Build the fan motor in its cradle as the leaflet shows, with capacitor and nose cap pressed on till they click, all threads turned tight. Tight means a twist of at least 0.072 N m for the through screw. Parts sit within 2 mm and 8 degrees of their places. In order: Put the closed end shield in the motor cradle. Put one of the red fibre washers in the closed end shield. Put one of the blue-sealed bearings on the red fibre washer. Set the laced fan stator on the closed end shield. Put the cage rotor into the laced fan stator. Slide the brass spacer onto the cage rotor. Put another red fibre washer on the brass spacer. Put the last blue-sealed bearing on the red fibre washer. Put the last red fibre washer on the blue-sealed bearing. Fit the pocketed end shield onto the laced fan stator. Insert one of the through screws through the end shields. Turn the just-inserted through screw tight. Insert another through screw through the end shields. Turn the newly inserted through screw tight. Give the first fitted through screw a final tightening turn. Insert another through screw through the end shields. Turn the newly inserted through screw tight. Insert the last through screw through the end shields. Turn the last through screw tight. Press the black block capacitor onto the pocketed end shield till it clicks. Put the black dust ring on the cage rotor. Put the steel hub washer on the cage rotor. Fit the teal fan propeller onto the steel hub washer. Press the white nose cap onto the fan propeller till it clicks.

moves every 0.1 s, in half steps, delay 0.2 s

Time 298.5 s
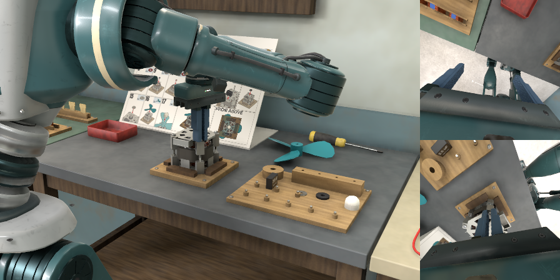C519 R489588504500600500426500433007e539546449 L390554536500600501593500464110e315510539

hold
R500498500
R500488500
R504478499500504500506
R522472492500520500500
R544472483500542500507
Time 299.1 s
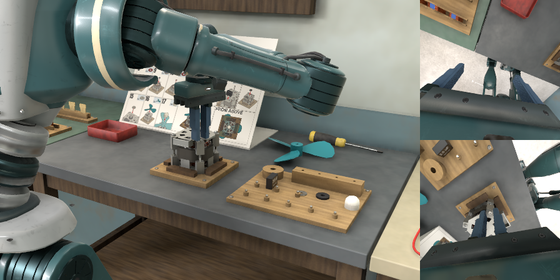C519 R489587503500600500425500433017e539546449 L390554536500600501593500464110e315510539

R569484471500564500500
R585500464500580500500
R595512462500588500500
R597522463500590500500
R595534464500588500500
